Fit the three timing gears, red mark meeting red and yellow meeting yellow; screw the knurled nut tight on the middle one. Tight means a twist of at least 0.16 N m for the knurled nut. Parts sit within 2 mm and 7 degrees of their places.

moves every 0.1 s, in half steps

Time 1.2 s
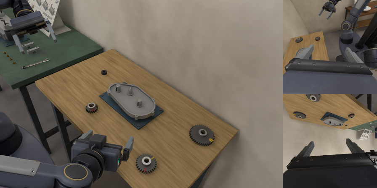C542 R489628347521547586402508520110e403577296 L416609430550547428414518452110e338573412

hold
B505502500
B516507501
B528512503
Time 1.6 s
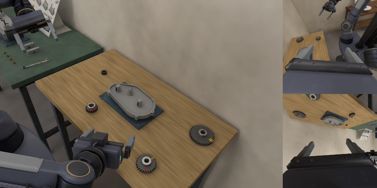C542 R491627350521547586402508520110e404577298 L417609434550548428414518452110e339573414

B533514503
B527511503
B513506501
L496496489
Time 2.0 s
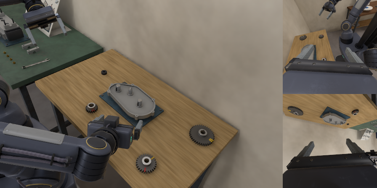C542 R495628362520548586402507519110e409577309 L421610445550547428414518452110e343573425

hold
hold
hold
hold
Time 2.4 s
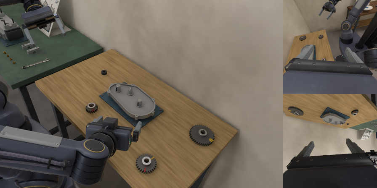C542 R495628361520547586402507519110e409577309 L420610444551547428414518452110e343573424

hold
hold
R516512509492492502460
R535526521482482502460
R557542535470470502460
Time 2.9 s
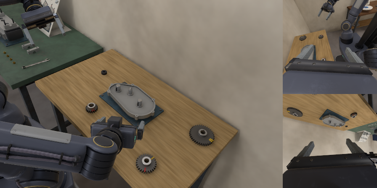C542 R498630363515553584401508512110e416574308 L420609444551547428414518452110e343573424

R572552542462462502500
R584560547455456499466
R588562549452454496500
R592562550453454490500
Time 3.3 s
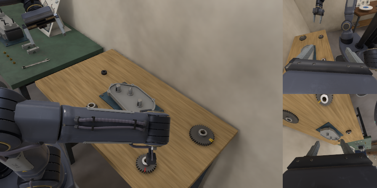C542 R515643373490577563403506478070e451571312 L421609444551547428414518452110e343573424

R594560547456456485500
R596558545457456481500
R600558546456454477500
R600556546458454474500
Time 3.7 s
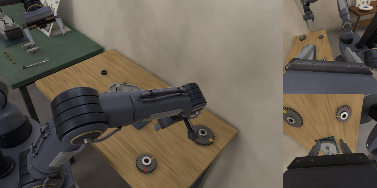C542 R537656383485594531417505445064e481580324 L421610444551547428414518452110e343573424

R602556548461454470500
R604554547464454465500
R607552549467452462500
R609552550469452460500
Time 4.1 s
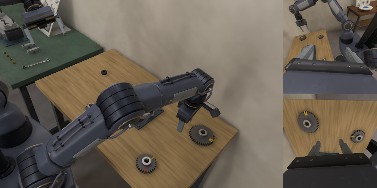C542 R556666392498600505437503422064e498593344 L421610444551548428414518452110e343573424

R609550550472454457500
R600542546479458458500
R586536541484462463500
R561532528490474473500
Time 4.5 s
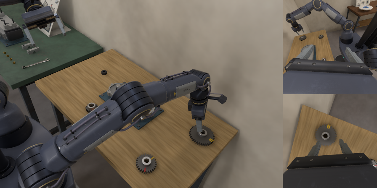C542 R580678404530595490470500405064e504605360 L421610444551548428414518452110e343573424

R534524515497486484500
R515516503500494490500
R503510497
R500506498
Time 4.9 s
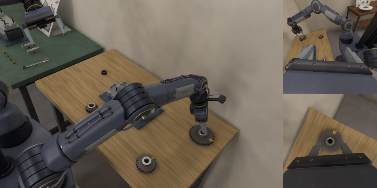C542 R585683406538592491476500403064e504608362 L421609444551547428414518452110e343573424

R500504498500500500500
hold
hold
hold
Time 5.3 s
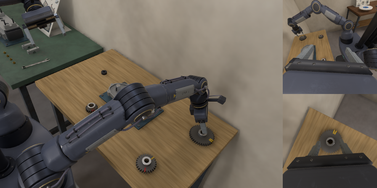C542 R585684406538592491476500403064e505609363 L421610444551547428414518452110e343573424

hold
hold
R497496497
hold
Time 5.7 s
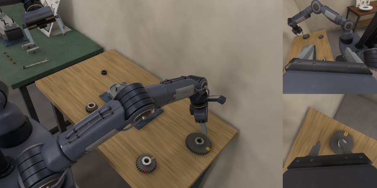C542 R585683406538592491476500403064e504608362 L421610444551547428414518452110e343573424

hold
hold
R490502482500502500488
R480508463500506502500
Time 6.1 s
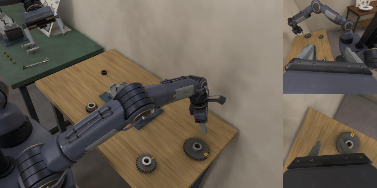C542 R584684405538592491476500403064e504607361 L421610444551547428414518452110e343573424

R474512446500508502500
R473516442500506502500e494474462
R478522456500504502500e498484472
R487528476500504502500e504500489
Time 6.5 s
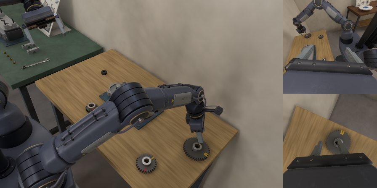C542 R579687394536593489471500404052e502601354 L420609444551547428414518452110e343573424

R494530491
R497528497
R497526497
R498522498
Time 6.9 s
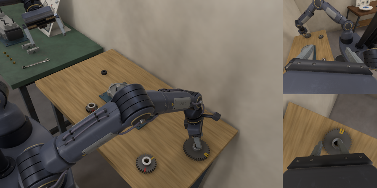C542 R578694393536593489470500405052e504603355 L421610444551547428414518452110e343573424

R498512500
hold
hold
R498492498
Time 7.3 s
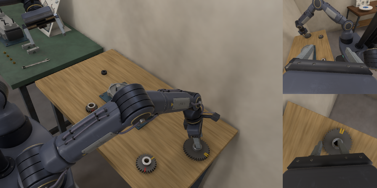C542 R578694393536592488470499405051e504604356 L420610444551547428414518452110e343573424

R497476497
R493466485
R484470473
R483482469
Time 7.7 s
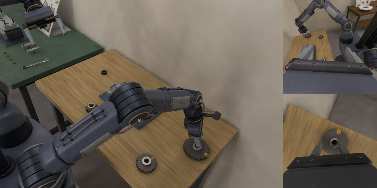C542 R577689390536593489470500405052e502599352 L421609444551547428414518452110e343573424

R487494476
R493500487
R497500495
hold
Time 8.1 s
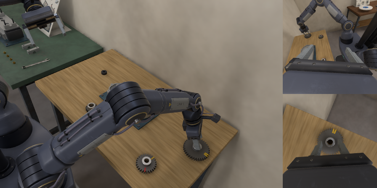C542 R575689387536593489470500405052e500597350 L421609444551547428414518452110e343573424

hold
R498514498
R497530497
R499534496
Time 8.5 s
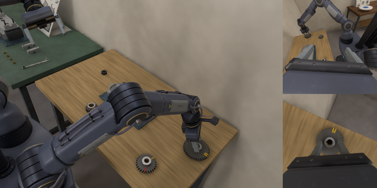C542 R575693387536593489470500405052e501598351 L421610444551547428414518452110e343573424

R500526498
hold
R498504498
hold
hold
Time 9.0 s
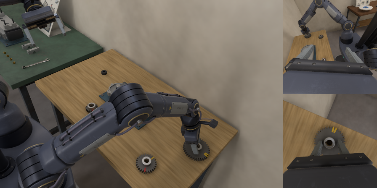C542 R575696387536593489470500405052e502600352 L421609444551547428414518452110e343573424

R500498500500500500460
R500498500500500500460
R498498498500500500460
hold
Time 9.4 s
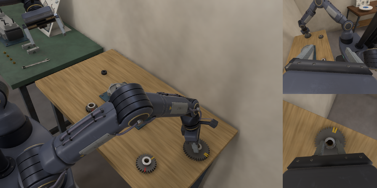C542 R575696387536593489470500405037e502600352 L421610444551547428414518452110e343573424

R497498497500500500462
hold
R498494498
R500482498
R498468498
R497448503500494498500
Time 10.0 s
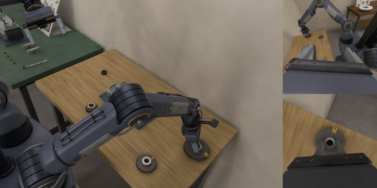C542 R575694387535593489470499405038e502599351 L421610444550548428414518452110e343573424

R490434510500490498500
R486436513500486498500
R484450514502484498500
R486466511500486498500
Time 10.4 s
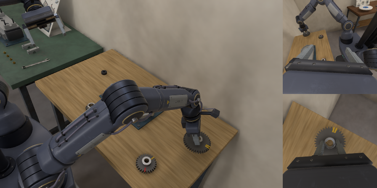C542 R573684389536593492480500402038e498594348 L421609444550547428414518452110e343573424

R490472508500488498500
hold
R496488501
hold
hold
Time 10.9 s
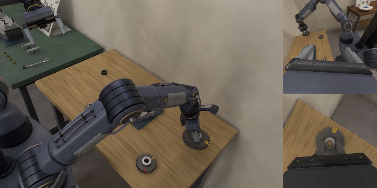C542 R572681390537593494485500401038e497593347 L421609444550547428414518452110e343573424

hold
R493490504500494498500
R488490509500486498500
R481488514500478500500
R477486517500474500500
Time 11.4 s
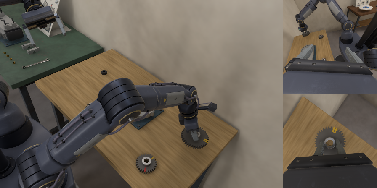C542 R570680392538593497494499400038e496592346 L421609444550547428414518452110e343573424

R474484522500468500500e498494480
R471484525500466500500
R471484525502464500500
R469484527502462498500
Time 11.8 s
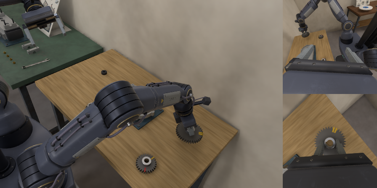C542 R565679398537593507519500402038e495590341 L421609444550547428414518452110e343573424

R469484525500462498500
R467484528500460500500
R469484527500462500500
R469482525500462498500
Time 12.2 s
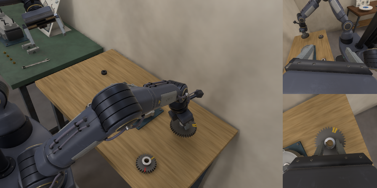C542 R559677403533593517547500411038e494589338 L421609444550547428414518452110e343573424

R467484526500462498500
R467484526502462500500
R469484525502462500500
R469484525500462500500
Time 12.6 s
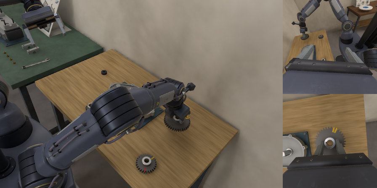C542 R552675409527593527570500429038e494589335 L421609444550547428414518452110e343573424

R468484523500464500500
R466484524500464500500
R466484524502462498500
R467484526502462498500
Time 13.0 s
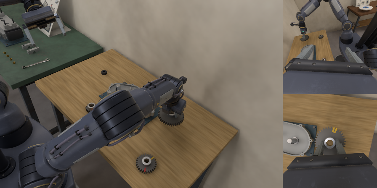C542 R546673415519593532587500451038e496590334 L421610444550547428414518452110e343573424

R466484524500462500500
R466484524500462500500
R466484524502460500500e520518498
R466486524502462500500
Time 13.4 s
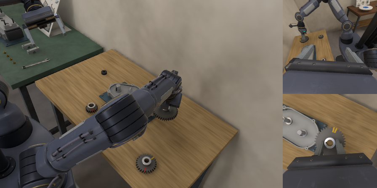C542 R539671420509593536597500477038e498593333 L421609444551547428414518452110e343573424

R468486523500462500500
R466486524500462500500
R466488522502462500500
R468488521502462500500
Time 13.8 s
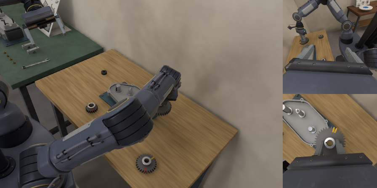C542 R532670425498593537600500506038e502596334 L421610444551547428414518452110e343573424

R468486521502462500500
R466488522500462500500
R466488522500462500500
R466490522502462500500
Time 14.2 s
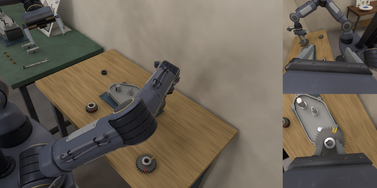C542 R526669430487593535594500534038e504600338 L421610444551547428414518452110e343573424

R466490522502462500500
R469490519500462500500
R468488521500460500500
R467490519502462500500
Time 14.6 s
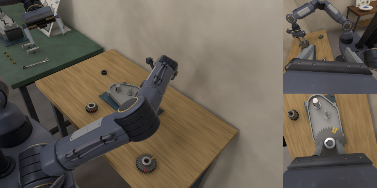C542 R520668435479593530583500556038e507604344 L421610444551547428414518452110e343573424

R467490519502464500500
R471492516502466500500
R476492513500470502500
R480494510500476502500
